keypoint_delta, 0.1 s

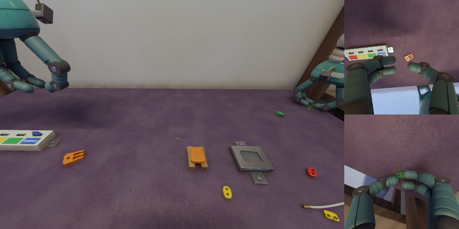R 468 240 377, -1 100 -1, -53 0 85, 7, tips 0 -14 130, 12 12 131, -12 8 129. L -235 107 222, 1 100 -1, 98 -1 -17, 22, tips 0 20 129, 12 -19 130, -12 -19 130. Base. Head 0 36. Camera 240, 0 59 81, 100 0 0

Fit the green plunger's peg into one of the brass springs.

R499500500497500506503500494t500503498i500494497m500501500 L500500500505500500496500501t500500499i500500500m500500500 B500500500 E500499
